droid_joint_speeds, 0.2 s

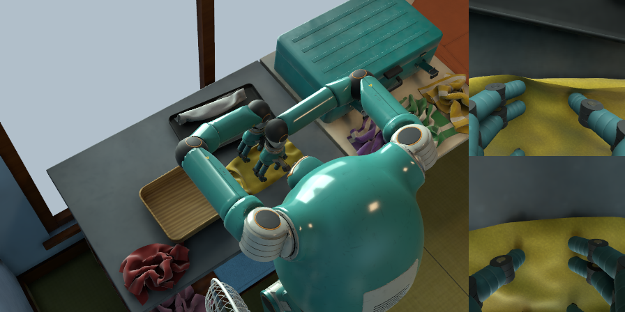R joints 76 34 -79 110 69 -82 -3, 345 -21 800, 0 3 -100, -9 100 3, 43, tips 0 -31 146, 12 29 147, -12 29 146. L joints 89 25 -88 85 -99 74 -5, 436 -15 801, 1 2 -100, 8 -100 -2, 43, tips 0 30 146, 12 -29 147, -12 -29 147. Torso joints 475. Base. Camera -393 620 2466, 43 -29 -85, -53 -85 2

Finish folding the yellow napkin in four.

[-0.02, -0.01, -0.02, -0.03, -0.03, 0.02, -0.01, 0.66, 0.000, 0.000, 0.000, 0.000, 0.000, 0.000, 0.000, 0.000, 0.000, -0.02, -0.01, -0.01, -0.02, -0.02, -0.02, -0.01, 0.66, 0.000, 0.000, 0.000, 0.000, 0.000, 0.000, 0.000, 0.000, 0.000, 0.000, 0.000, 0.000, 0.00]
